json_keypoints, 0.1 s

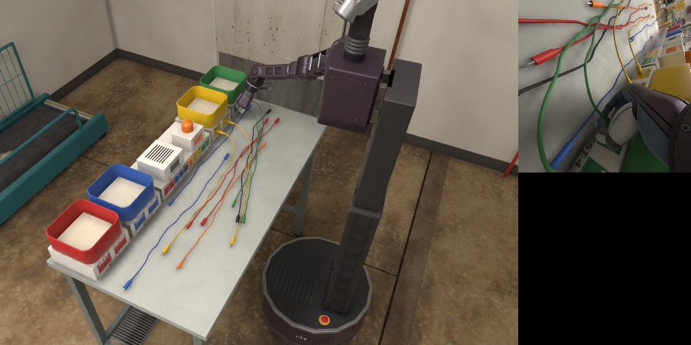R 517 -359 27, 35 -26 -90, 9 97 -24, 1, tips 18 27 89, 16 45 91, 5 37 58, -8 33 52, -17 33 47. Base. Camera -49 1198 1262, 21 -68 -70, -95 -32 4
{"arm": {"points": [475.1, -328.1, 135.5, 516.4, -369.2, 30.1, 518.4, -348.4, 24.9], "thumb": [17.7, 26.9, 89.0], "index": [15.7, 45.3, 91.0], "middle": [4.9, 36.6, 58.3], "ring": [-8.1, 33.5, 52.4], "little": [-17.1, 33.2, 47.1]}, "base": [0.0, 0.0, 0.000]}

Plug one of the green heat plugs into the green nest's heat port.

{"arm": {"points": [482.1, -328.9, 137.9, 523.4, -369.6, 32.4, 525.5, -350.3, 27.6], "thumb": [16.1, 38.5, 84.1], "index": [18.7, 33.5, 83.6], "middle": [4.9, 36.6, 55.6], "ring": [-8.1, 33.5, 50.9], "little": [-17.4, 33.2, 45.7]}, "base": [0.2, 0.0, 0.000]}
